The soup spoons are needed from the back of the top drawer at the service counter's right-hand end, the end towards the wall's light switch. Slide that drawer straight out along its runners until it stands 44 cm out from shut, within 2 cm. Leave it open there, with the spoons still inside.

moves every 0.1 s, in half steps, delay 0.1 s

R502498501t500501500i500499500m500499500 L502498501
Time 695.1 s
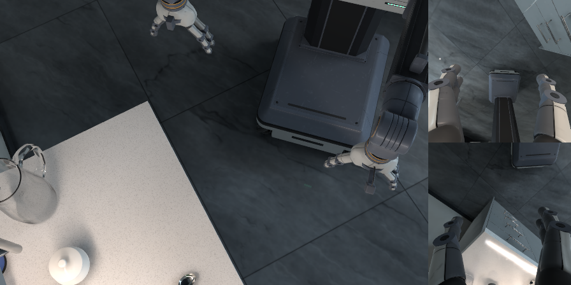C569 R467759418500600501595500470126t500425646i512574647m488574647e484706435 L571766331500600499405500530126t500575645i512426647m488426647e581712354

R505502494499498502500t500509500i500491500m500491500
R512512481499498504500t500512500i500488500m500488500
R522526461499494512500t500511499i500489499m500489499
R532540442499492517500t500508499i500490499m500490499
R539550426499488522500t500506500i500489500m500489500
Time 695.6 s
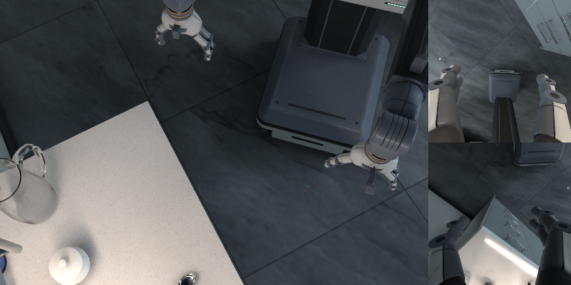C569 R469764413495600500596505473105t500438645i512560647m488560647e487709432 L571767331500600500405500530126t500575645i512426647m488426647e581712354

R542556419497486523500t500506500i500488500m500488500
R540558418496486525500t500506500i500488500m500488500
R540558418495486526500t500507500i500488500m500488500
R539558416495486526500t500508500i500489500m500489500
R540560415495484529500t500509500i500495500m500495500
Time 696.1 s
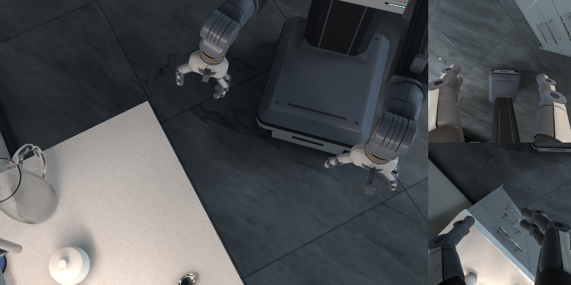C569 R479779391474597497596525484077t500448646i512542647m488542647e505722417 L571767331500600500405500530126t500575645i512426647m488426647e581712354

R537560415497482530500t500509500i500496500m500496500
R536560417496482532500t500509500i500498500m500498500
R532558419494482534500t500499500i500496500m500496500
R530556422494480534500t500508499i500491499m500491499
R523554427494480534500t500503500i500498500m500498500
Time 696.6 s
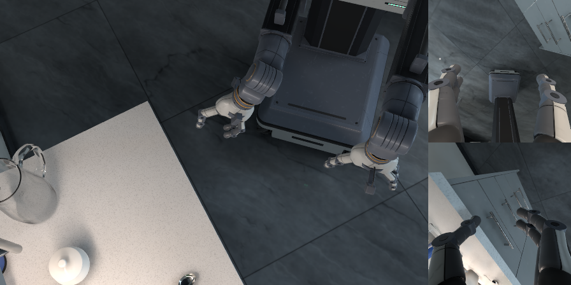C569 R487795369450586488586550497061t500457646i512536647m488536647e523740402 L571767331500600500405500530126t500575645i512426647m488426647e581712354

R519550432494480534500t500511498i500495499m500495499 L500496503
R515546438494480534500t500500501i500505500m500505500
R511542446496482535500t500498500
R505538451496482535500i500505501m500505501
R500534457496482535500
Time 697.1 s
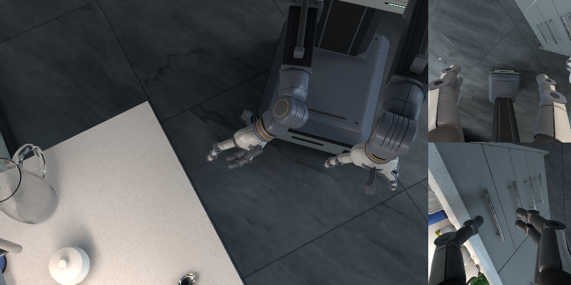C569 R490807352429567476567574508056t500462645i512536646m488536646e536759392 L571766331500600500405500530126t500575645i512426647m488426647e581712354

R495530464496480535500
R492526468497480533500
R488522473496482532500
R486518479495484529500
R487512487497486523500
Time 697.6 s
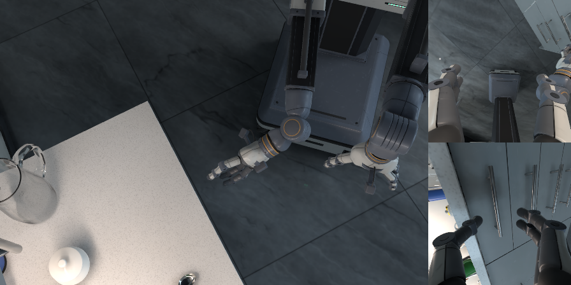C569 R488814343418543462541590515059t500461645i512537647m488537647e541778390 L571766331500600500405500530126t500575645i512426647m488426647e581712354

R491506496498490516500
R496500499498494509500
hold
hold
hold
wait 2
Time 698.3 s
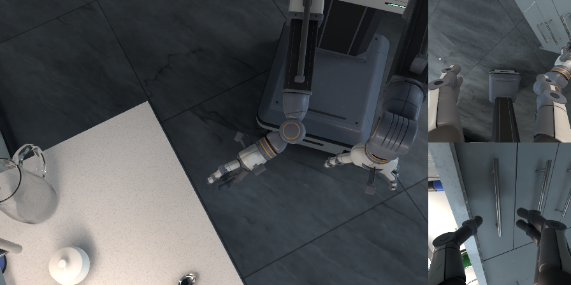C569 R486816341417535456530594516059t500461645i512537647m488537647e540785391 L571766331500600500405500530126t500575645i512426647m488426647e581712354

R499494504
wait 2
R500496500
hold
R499498502t500504501i500496500m500496500
R491502498t500512501i500488500m500488500
R480506493t500512500i500488500m500488500
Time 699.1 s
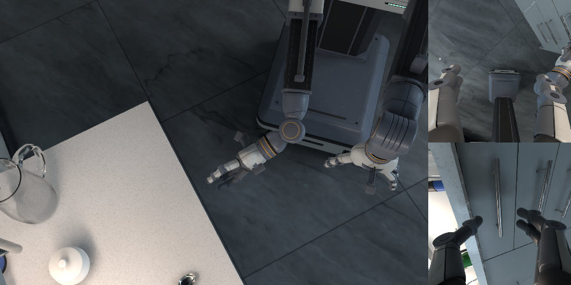C569 R486815341417535456531594516057t500462645i512537647m488537647e539785391 L571766331500600500405500530126t500575645i512426647m488426647e581712354

R465512486t500502500i500499500m500499500
R458516483t500508498i500493499m500493499
R456516482t500504500i500495500m500495500
R457514480t500507498i500494498m500494498
R462512481t500515496i500488497m500488497
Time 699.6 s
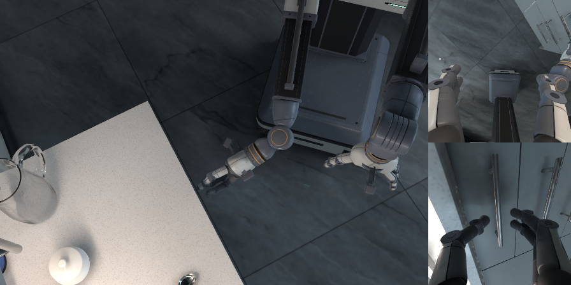C569 R477819337417535456531594516032t500475645i512525647m488525647e532788387 L571766331500600500405500530126t500575645i512426647m488426647e581712354

R467512484t500503499i500497499m500497499
R476508489t500506499i500494499m500494499
R485504493t500492503i500505502m500505502
hold
hold
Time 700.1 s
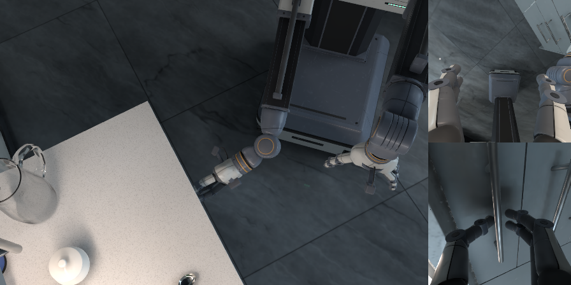C569 R470822333417535456531594516018t500483644i512518645m488518645e526791383 L571766331500600500405500530126t500575645i512426647m488426647e581712354

Rt500504500i500497500m500497500
Rt500505500i500495500m500495500
Rt500505500
Rt500505500i500495500m500495500
Rt500505500i500495500m500495500
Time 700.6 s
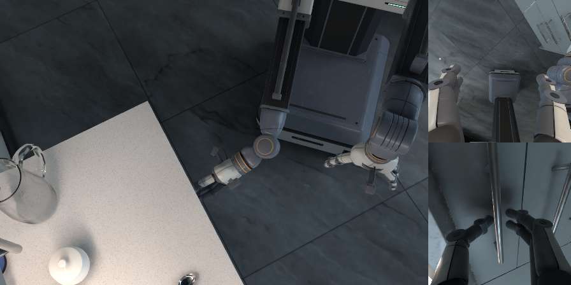C569 R469822333417535456531594516019t500482645i512518646m488518646e526791383 L571766331500600500405500530126t500575645i512426647m488426647e581712354

Rt500505500i500495500m500495500
Rt500505500i500495500m500495500
Rt500505500i500495500m500495500
Rt500500499i500495500m500495500
Rt500499500i500495500m500495500
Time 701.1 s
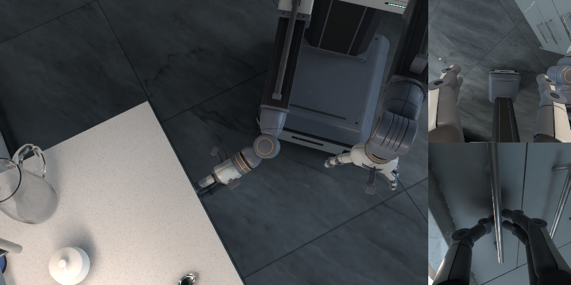C569 R469822333417535456531594516005t500488646i512511647m488511647e526791383 L571766331500600500405500530126t500575645i512426647m488426647e581712354

Ri500495500m500495500
Rt500507497i500497498m500497498
Rt500517493i500491495m500491495
Rt500524488i500486492m500486492
Rt500523487i500485492m500485492
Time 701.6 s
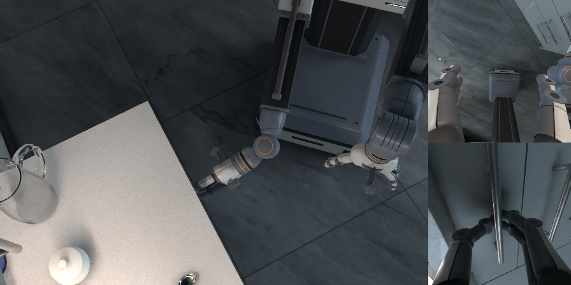C569 R469822333417535456531594516000t500490645i512504645m488504645e525791383 L571766331500600500405500530126t500575645i512426647m488426647e581712354

Rt500520489
hold
R514498508
R526498515
R548498526
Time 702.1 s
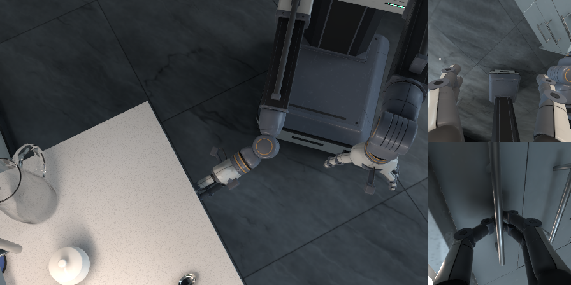C569 R469822333417535456531594516000t500493644i512502644m488502644e525791383 L571767331500600500405500530126t500575645i512426647m488426647e581712354

R569498538
R588498547502500497500
R592498551504500495500
R595498550502500494500t500519489i500488494
R595498550503500492500
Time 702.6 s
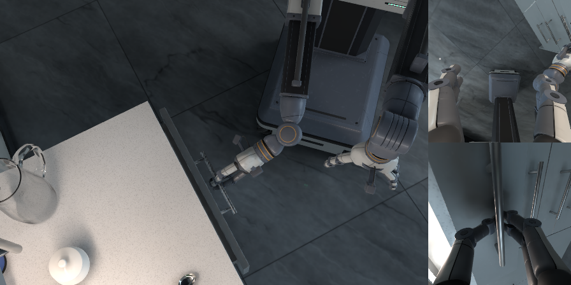C569 R487822343418537456532593518000t500495643i512501644m488501644e538789391 L571766331500600500405500530126t500575645i512426647m488426647e581712354

R597500551504500491500
R597500551504500491500
R595500553504502491500
R594498552504502491500
R594498552506500489500
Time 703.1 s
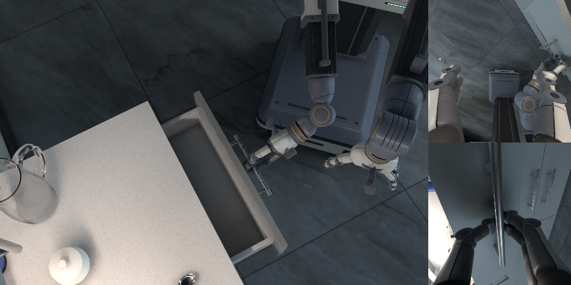C569 R511822355421544458539590520000t500496643i512501644m488501644e557785403 L571766331500600500405500530126t500575645i512426647m488426647e581712354

R595498553504500491500
R595500553504500491500
R594500552505500494500
R591498549504500495500
R588498547502502497500
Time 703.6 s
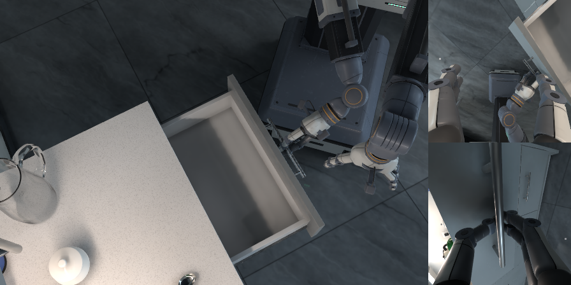C569 R534822368424551459545586524000t500496643i512501644m488501644e574781414 L571766331500600500405500530126t500575645i512426647m488426647e581712354

R583498546501502496500
R578498542
R571498539m500488494
R566500535
R558500532
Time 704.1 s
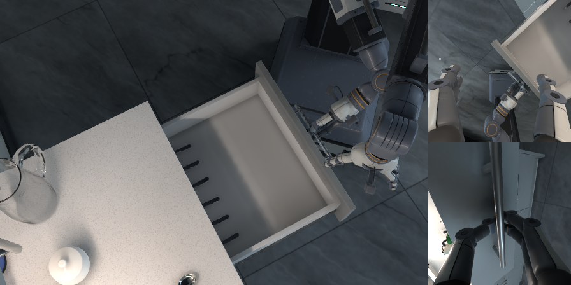C569 R554822378425553460547585524000t500496643i512501644m488501644e589780423 L571766331500600500405500530126t500575645i512426647m488426647e581712354

R551498529i500488494
R540498523
R532498517
R523498513
R514498508
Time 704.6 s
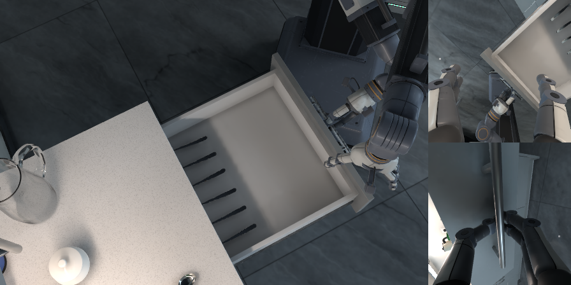C569 R565823384425553460547585524000t500496643i512500644m488501644e598780428 L571766331500600500405500530126t500575645i512426647m488426647e581712354

R506498505
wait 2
Rt500513493i500494496m500493496
Rt500502499i500501500m500501500
Rt500492502i500509502m500509502
Rt500483502i500515502m500515502
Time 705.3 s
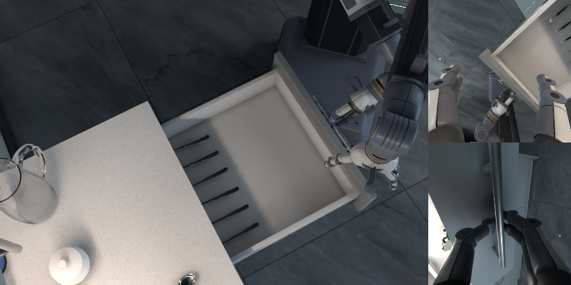C569 R566823384425553461547585524000t500495644i512502644m488502644e600780428 L571766331500600500405500530126t500575645i512426647m488426647e581712354

Rt500485502i500516502m500516502
hold
Rt500497500
hold
R502496501t500497500i500504500m500504500
R508492506t500488500i500512500m500512500
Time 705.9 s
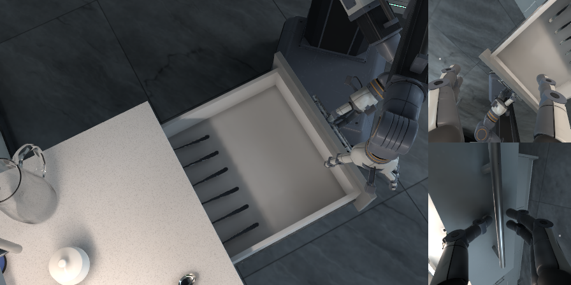C569 R566823384425553460547585524023t500479646i512519647m488519646e600780428 L571766331500600500405500530126t500575645i512426647m488426647e581712354

R519484512t500486500i500515500m500514500
R535474520i500511500m500511500
R548464526
R557458531
R560456533
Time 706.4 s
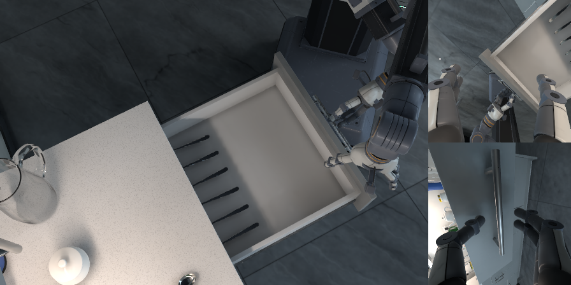C569 R572818388425553460547585524051t500465646i512533647m488533647e605776431 L571766331500600500405500530126t500575645i512426647m488426647e581712354

R560456533
R556458533
R543468526
R528478516
R514488508
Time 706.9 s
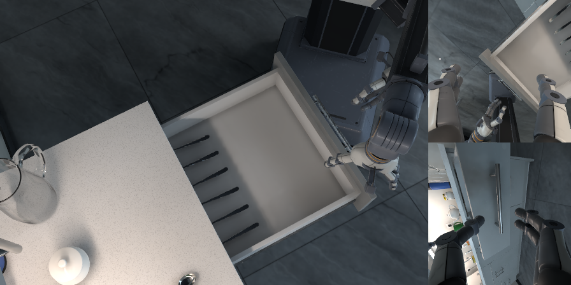C569 R587808395425553460547585524052t500465646i512534647m488534647e616768438 L571766331500600500405500530126t500575645i512426647m488426647e581712354

hold
hold
hold
hold
hold
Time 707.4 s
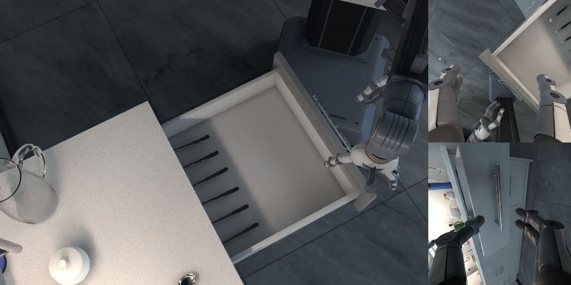C569 R588807396425553460547585524052t500465646i512534647m488534647e618767438 L571766331500600500405500530126t500575645i512426647m488426647e581712354

R500498500
hold
hold
hold
hold
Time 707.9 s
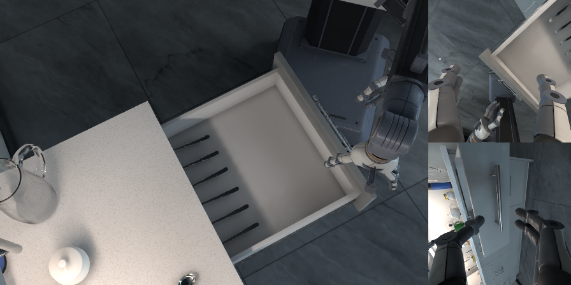C569 R588807396425553460547585524052t500465646i512534647m488534647e618767438 L571766331500600500405500530126t500575645i512426647m488426647e581712354

done
